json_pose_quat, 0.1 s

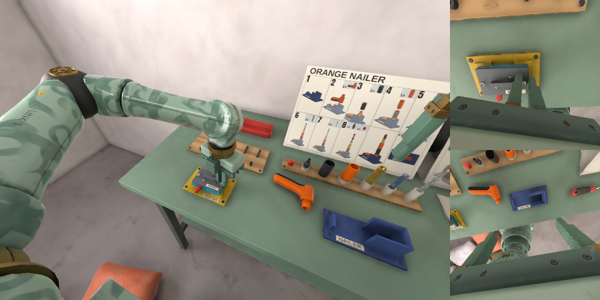R 469 -199 279, -1 -1 -100, 0 -100 1, 110. L 468 159 48, 0 0 -100, -29 -96 0, 12. Base. Head 24 43. Camera 200 33 449, 67 29 -69, 40 -92 0
{"right": {"position": [0.469, -0.199, 0.279], "rotation": [0.003, 1.000, 0.000, -0.003], "gripper": 0.110}, "left": {"position": [0.468, 0.159, 0.048], "rotation": [0.001, -0.989, 0.148, 0.002], "gripper": 0.012}, "base": [0.000, 0.000, 0.000], "head": [0.412, 0.756]}

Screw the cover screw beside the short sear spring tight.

{"right": {"position": [0.469, -0.200, 0.279]}, "left": {"position": [0.468, 0.160, 0.048], "rotation": [0.001, -1.000, 0.017, 0.002]}}
